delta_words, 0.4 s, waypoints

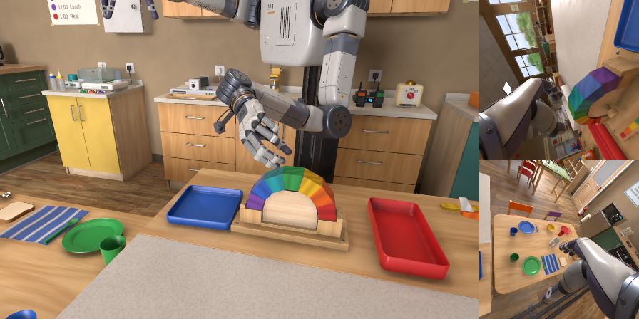R -276 -57 842, 0 100 0, -84 0 -54, 96, tips 15 -12 123, 21 106 124, 4 106 125, -13 107 122, -28 104 102. L 88 227 570, 77 53 -34, 39 2 92, 57, tips 15 -11 124, 24 -82 126, 6 -83 125, -10 -41 61, -21 -39 56. Base. Camera 400, 0 38 92, 100 0 0

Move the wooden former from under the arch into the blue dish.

R right 1 L right 17 up 8 away 32 tipnear 2 cw 30 tipright 9 close 1t500500500i500500499m500499500r500500504l501500503 B500500500
